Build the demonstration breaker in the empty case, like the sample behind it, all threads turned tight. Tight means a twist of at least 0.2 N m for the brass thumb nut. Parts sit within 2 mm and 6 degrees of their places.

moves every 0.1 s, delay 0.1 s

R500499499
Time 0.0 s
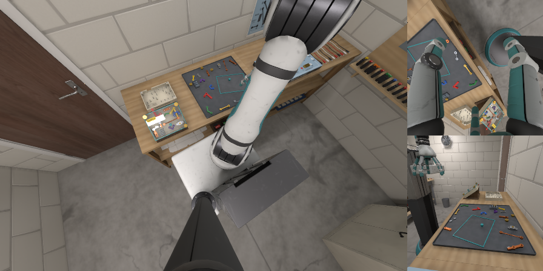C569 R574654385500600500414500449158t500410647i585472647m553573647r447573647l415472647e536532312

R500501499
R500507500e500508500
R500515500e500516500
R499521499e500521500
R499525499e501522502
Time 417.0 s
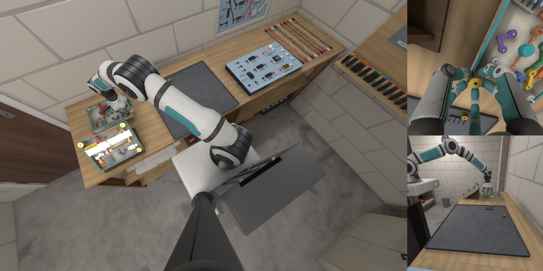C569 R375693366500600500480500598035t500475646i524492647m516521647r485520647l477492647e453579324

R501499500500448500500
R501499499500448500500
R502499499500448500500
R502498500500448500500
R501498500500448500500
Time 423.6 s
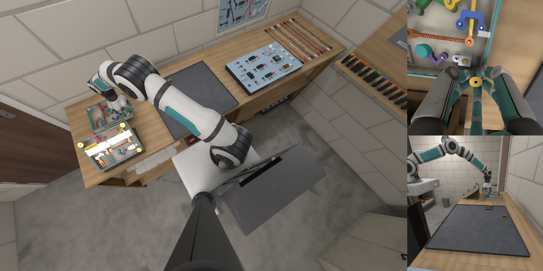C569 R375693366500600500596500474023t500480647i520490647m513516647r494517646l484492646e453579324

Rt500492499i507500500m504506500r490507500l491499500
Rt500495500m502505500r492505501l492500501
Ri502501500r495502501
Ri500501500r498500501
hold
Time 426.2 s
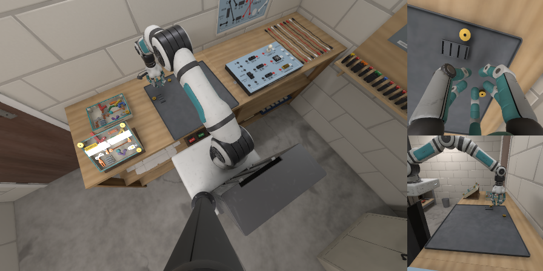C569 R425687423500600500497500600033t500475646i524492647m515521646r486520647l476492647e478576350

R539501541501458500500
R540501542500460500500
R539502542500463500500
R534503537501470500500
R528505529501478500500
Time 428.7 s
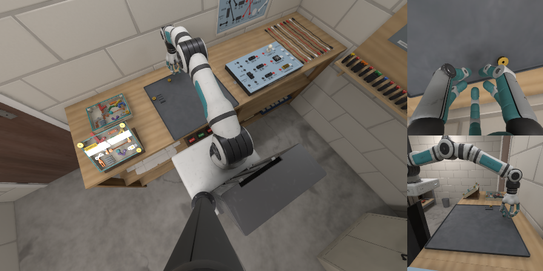C569 R448690450500600500417500556033t500475646i524492647m515521646r486520647l476492647e488592363

R483500490500469500500
R482501489500463500500
R482501489500459500500
R482501489500457500500
R482501489500458500500
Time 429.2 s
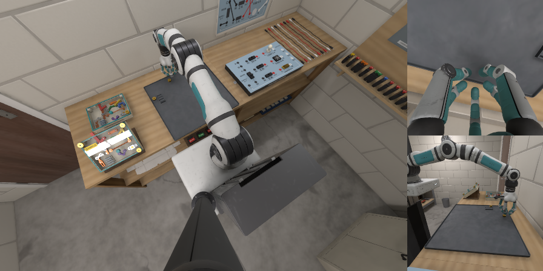C569 R437690445500600500401500489033t500475646i524492647m515521646r486520647l476492647e483592360

R483501490500461500500
R484501490500464500500
R486501491500469500500
R487501492500475501500
R490501493500482501500
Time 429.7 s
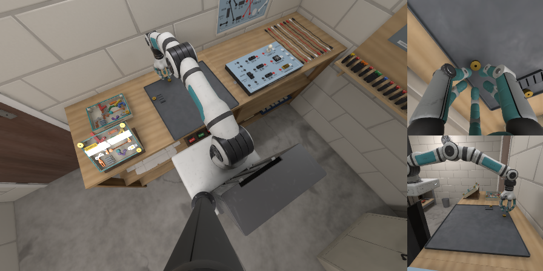C569 R428692440500600500426500432033t500475646i524492647m515521646r486520647l476492647e479594358

R493500495500488500500
R496499497500494500500
R499499498500498500500
hold
hold
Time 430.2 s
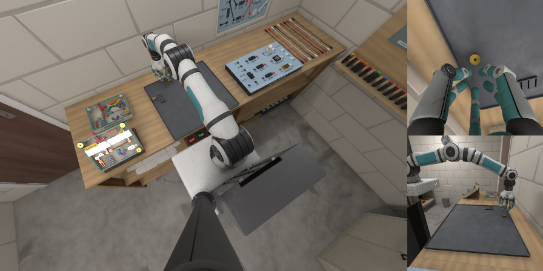C569 R426692438500600500435500424033t500475646i524492647m515521646r485520647l476492647e477594358

hold
hold
hold
R502498500
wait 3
R506501500
R511503501
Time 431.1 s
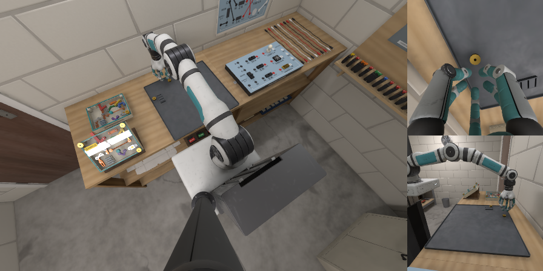C569 R427692439500600500435500424033t500475646i524492647m515521646r485520647l476492647e478594358

R515504503
R517506504
R516512503
R511516501
R506518500
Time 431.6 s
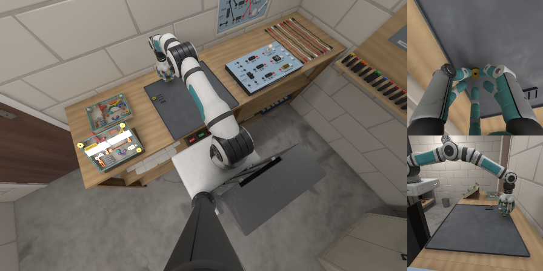C569 R434698440500600500434500424033t500475646i524492647m515521646r485520647l476492647e480594359

R503515500
R502509499
R502504499
hold
R501499500
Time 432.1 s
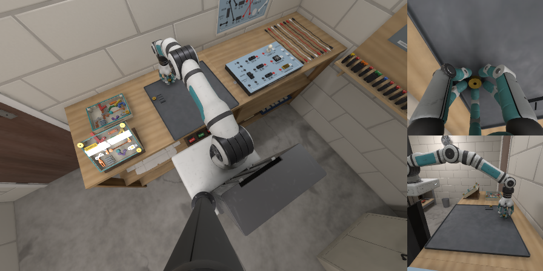C569 R434703440500600500435500424033t500475646i524492647m515521646r485520647l476492647e480597360

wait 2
Rt500501500i498501500m500499500r501498500l502501500
Rt500505501i495502500m498496501r503495500l505502500
Rt500505501i494502500
Rt500505500i494502500m497496500r504495500l505502500
Rt500506499i494502499m496495499r504495499l505502499
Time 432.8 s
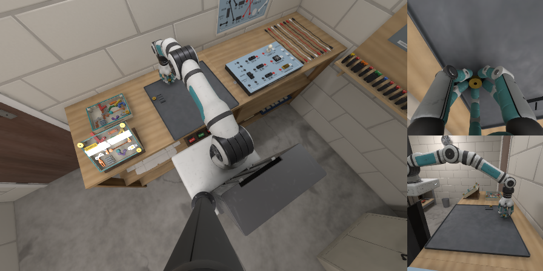C569 R434703441500600500435500424026t500479647i520494647m513518647r488516647l480494647e480597360

Rt500506499i496501499m496495499r501499499l505502499
Rt500501499i499500499m499499500l505501500
Rt500505497i493502496m497495497r505493496l505501497
Rt500508495i487504493m493490493r509488493l511503494
Rt500512493i483506490m490486490r511484490l515505490
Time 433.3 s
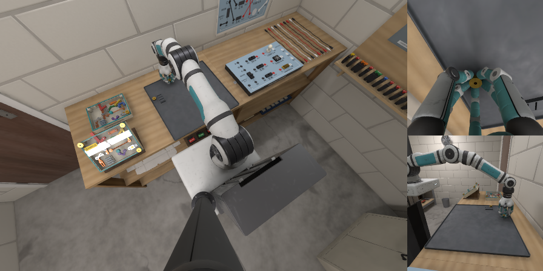C569 R434703441500600500434500424021t500481647i517494647m511515647r489515647l484495647e480597360

R501498499t500512494i483506491m491487491r510486491
R501492499l514505492
R501485499501498501500
R501480500501490501500
R501478501500480500500
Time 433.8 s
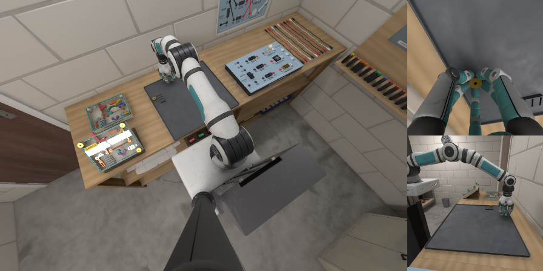C569 R434698441499600501440500420020t500482647i517495647m510515646r490515647l484495646e481593359

R500480502500471499500
R499483503500466500500
R497485506500465500500
R497488507500467500500
R496491507500473500500
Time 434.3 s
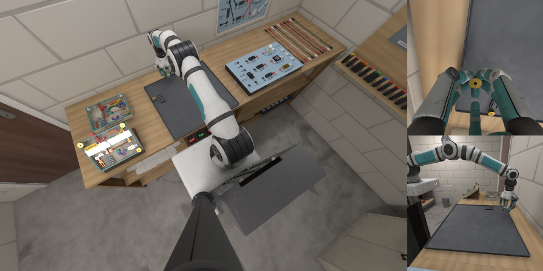C569 R433689443500600500496500400020t500482647i517495647m510515646r490515647l484495646e481593359

R497493506500480500500
R498495504500487500500
R500497502500493500500
hold
hold
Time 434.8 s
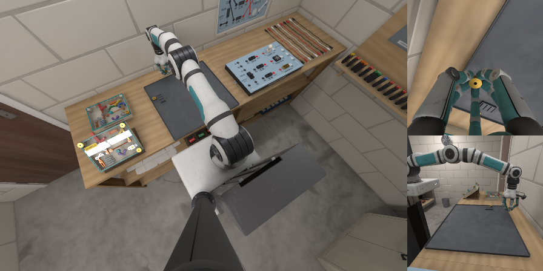C569 R431687446500600500518500402020t500482647i517495647m510515646r490515647l484495646e480597360

hold
R501499500 B500503500
Rm493487492r509486492 B500510500
B500520500
B500531500
B500540500
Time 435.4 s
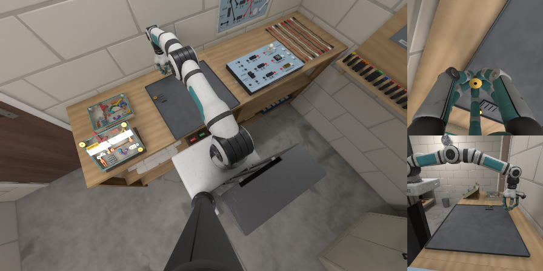C569 R431688446500600500518500402020t500482647i517495647m511515646r489515647l484495646e477598358

B501548500
B501555500
B500560500
B500564500
Ri484506491r508485491l514506492 B501566500
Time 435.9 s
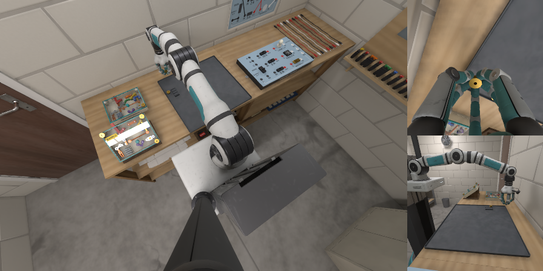C569 R431688446500600500518500402020t500482647i517494647m511515646r489515647l484495646e477598358

B501566500
B500564500
B500561500
B500556501
B500550501
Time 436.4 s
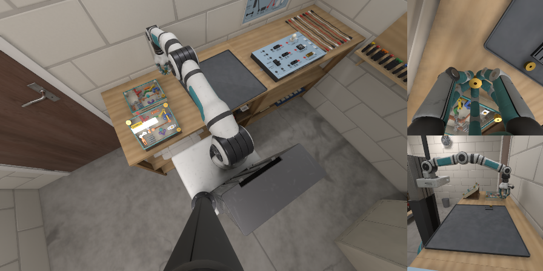C569 R431687446500600500518500402020t500482647i517495647m511515646r489514647l484495646e478598359

B501542500
B501533500
B500523500
B500512500
hold
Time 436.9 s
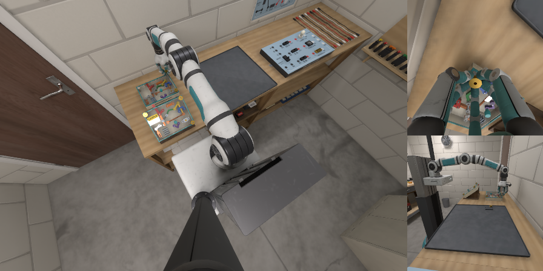C569 R432688446500600500518500402020t500482647i517495647m511515646r489514647l484495646e481598361

hold
hold
hold
hold
hold
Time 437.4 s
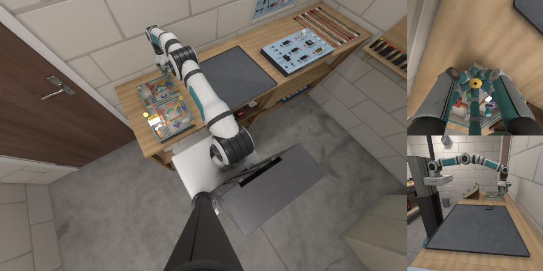C569 R431688446500600500518500402020t500482647i517495647m511515646r489514647l484495646e480598360

hold
hold
R501501499
R501503499
R501503500
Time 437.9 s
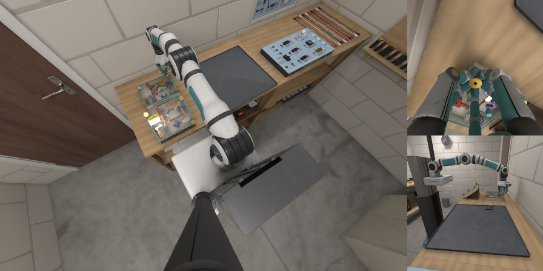C569 R431688446500600500518500402020t500482647i517495647m511515646r489514647l484495646e480598360

R501502500
R501501499
R501500499
hold
hold
hold
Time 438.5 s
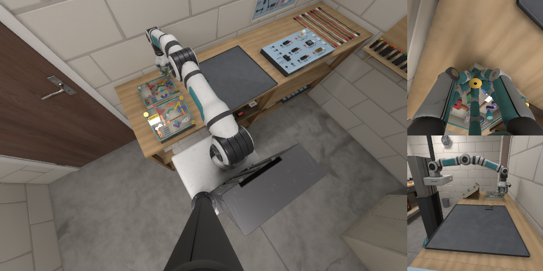C569 R431690446500600500518500402020t500482647i517495647m511515646r489514647l484495646e480600360

R502500499
R502501499
R502502499
R501503499
R501503498m493487492r510486491l514505491
R501503498
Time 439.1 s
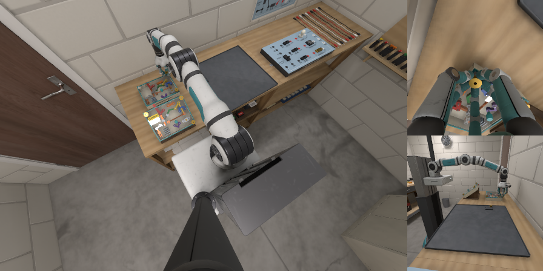C569 R431691446500600500518500402020t500482647i517495647m511515646r489514647l484495646e480600361

R502503499
R502504499
R501503499
hold
hold
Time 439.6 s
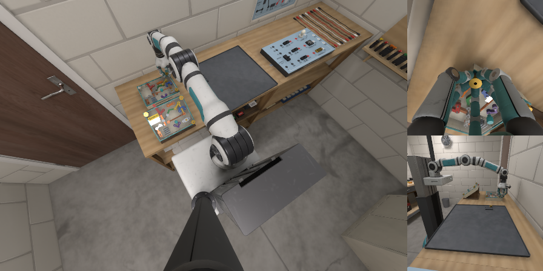C569 R431693446500600500518500402020t500482646i517495647m511515646r490515647l484495646e480601361

R501501499500522500500
R501501499500544500500
R502501499500551501500i485507491r508485491l514503492
R502501499500552501500
R501501499499552500500
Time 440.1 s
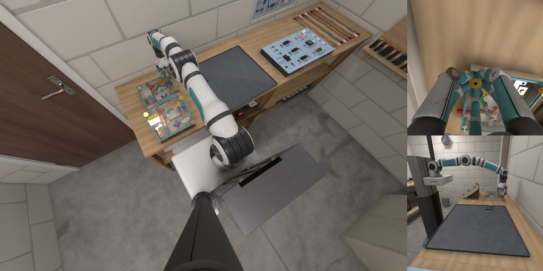C569 R431693446500600500458500409020t500482646i517494647m512514646r490515647l484496646e480601361

R501501499499552500500
R501501499500552500500
R501501499500552500500i485509491m491488492r507485491
R501501499500552500500
R501501499500552500500
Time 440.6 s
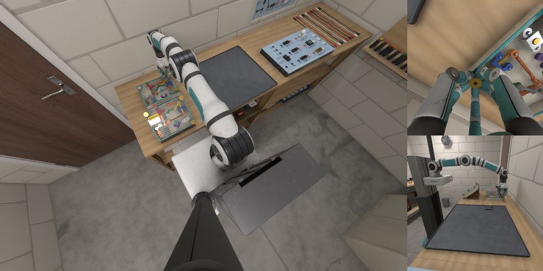C569 R431693446500600500401500483020t500482647i517494647m511514646r490514647l484495646e480602361

R501501499500552500500
R501501499500552500500
R501501499500552500500
R500501499500552500500
R500501499500552500500
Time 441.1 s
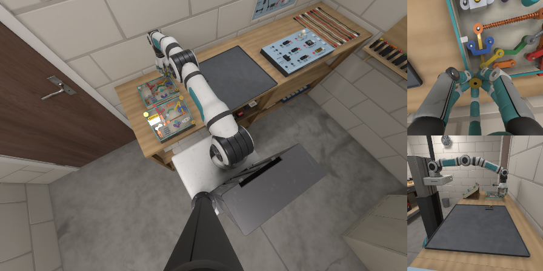C569 R431693446500600500430500572020t500482647i517495647m511514646r489514647l484495646e480602361

R501501499500552501500
R501501499500552501500
R501501499500552500500
R500501500500552500500
R500501500500552500500i485507491m494488493r509486492
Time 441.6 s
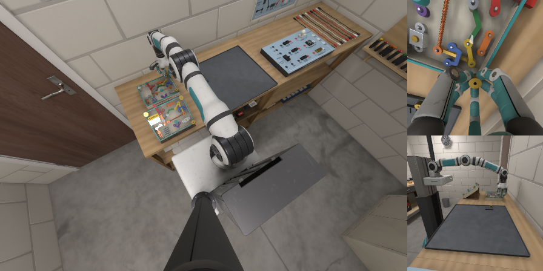C569 R431693446500600500520500598020t500482647i517495647m510515646r489514647l484494646e480602361

R501501499500552500500
R501501499500552500500
R501501499500552500500
R501501499500552500500i485506491m495487493r510486491l514506492
R501501499500552500500
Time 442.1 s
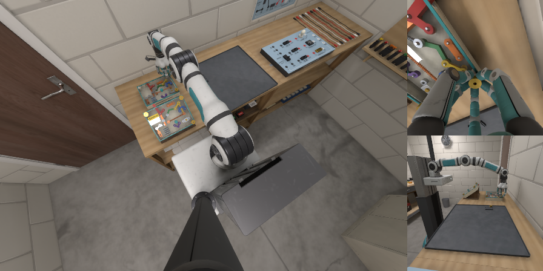C569 R431693446500600500592500539020t500482647i516495647m510515646r488514647l483494646e480602361

R501501499500552500500
R501501499500552500500
R501501499500552500500
R501501499500552500500i486507492m493488493r508485491l514503493
R501501499500538500500t500505497i493503496m497494497r504493496l507502497
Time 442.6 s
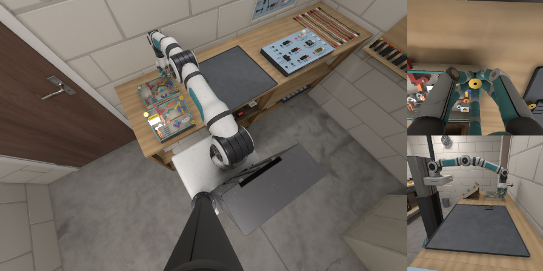C569 R431693446500600500584500446020t500482647i516494647m511514646r489515647l483496646e480602361

Rt500499500i499500500m499500500r500499500l499500500
R501501499501489500500i501500500m500501500r500501500
R501500499501465500500t500499500r499500500
R501500499500452500500t500499500m501500500r500501500l499500500
R502500499500448500500t500498500i501499500r499501500l498500500
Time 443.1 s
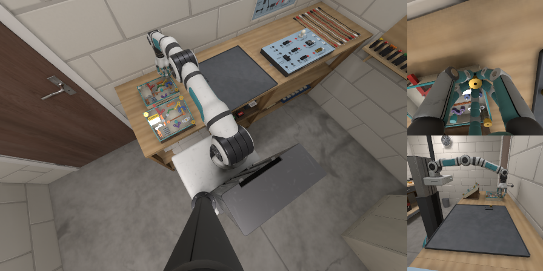C569 R431693446500600500589500455024t500480647i518494647m511517647r488516648l482495646e480602361

R502499499500447501500t500495499i505498499m504503499r497505499l495498499
R502498499500447500500t500495500i507497499m504504499r497504499l494498499
R502498498500448500500i505498499m502503500l496498500
R501498498500448500500r499501500l498499501
R501498499500448500500i500500501
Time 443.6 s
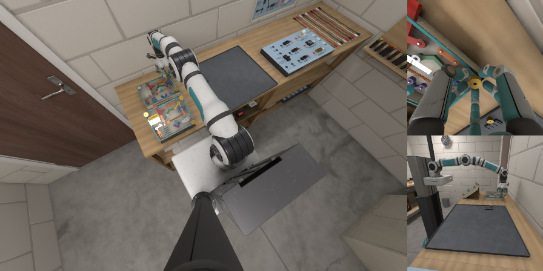C569 R431693445500600500587500550033t500475647i524492646m515520646r485520647l476493646e480600361

R501498499500447500500
R502499499500447500500
R502499499500448500500
R501499499500448500500
R501498499500448500500
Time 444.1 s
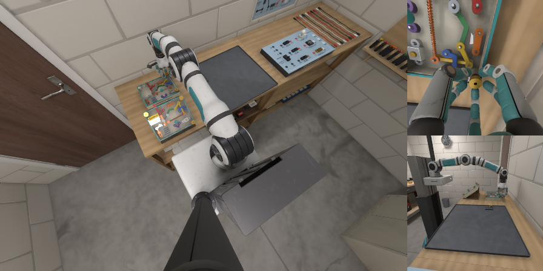C569 R431693445500600500505500600034t500475647i524492647m515520647r485520647l476493647e480600361

R501499499500448500500
R502499499500448500500
R502499499500447500500
R501498499500447500500
R501499499500448500500
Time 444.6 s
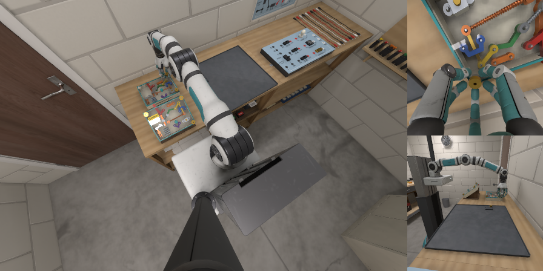C569 R431693445500600500419500559034t500475647i524492647m515520647r485520647l476493647e480600361

R501499499500448500500
R502499499500448500500
R502499499500448500500
R501499499500447500500
R501499499500447500500
